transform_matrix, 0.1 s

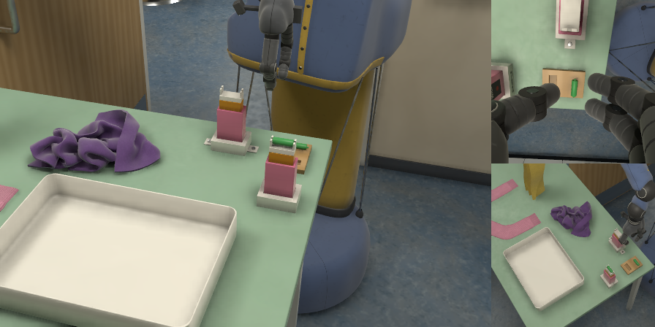R 477 118 193, -1 0 -100, -97 -26 1, 28, tips 0 -26 176, 15 25 178, -15 24 178. Camera 1507 603 803, -71 -38 -60, -48 88 2
matrix: 0.256 -0.967 -0.007 0.477 -0.967 -0.256 0.000 0.118 -0.002 0.006 -1.000 0.193; gripper: 0.028; thumb: 0.000 -0.026 0.176; index: 0.015 0.025 0.178; middle: -0.015 0.024 0.178

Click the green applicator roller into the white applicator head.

matrix: 0.246 -0.969 -0.007 0.462 -0.969 -0.246 0.003 0.157 -0.005 0.006 -1.000 0.169; index: 0.015 0.024 0.178
